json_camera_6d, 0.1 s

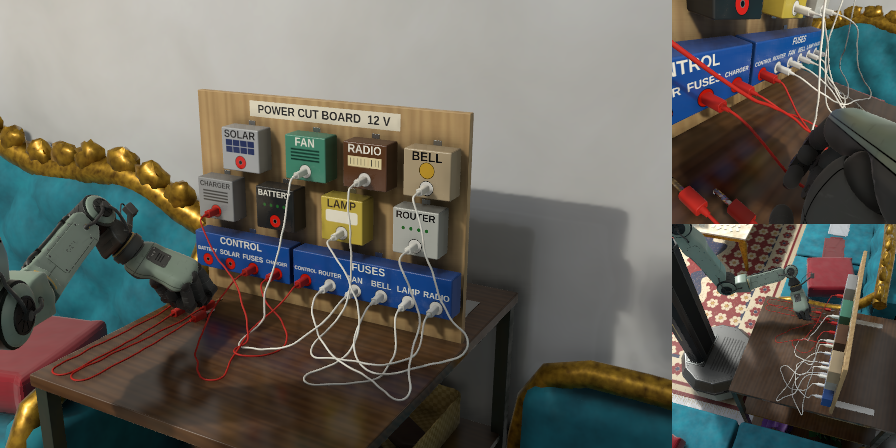R -288 159 1612, 17 76 62, 95 5 -31, 8, tips 22 37 129, 24 76 130, 8 52 90, -13 49 80. Base. Camera 694, -1 -95 -31
{"arm": {"position": [-0.288, 0.159, 1.612], "rotation": [0.269, -0.644, 0.716, 0.949, 0.048, -0.313], "gripper": 0.008, "thumb": [0.022, 0.037, 0.129], "index": [0.024, 0.076, 0.130], "middle": [0.008, 0.052, 0.090], "ring": [-0.013, 0.049, 0.080]}, "base": [0.000, 0.000, 0.000]}

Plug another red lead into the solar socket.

{"arm": {"position": [-0.290, 0.162, 1.613], "rotation": [0.254, -0.637, 0.728, 0.955, 0.046, -0.293], "gripper": 0.009, "thumb": [0.022, 0.037, 0.129], "index": [0.024, 0.077, 0.130], "middle": [0.008, 0.053, 0.089], "ring": [-0.014, 0.049, 0.080]}, "base": [0.000, 0.000, 0.000]}
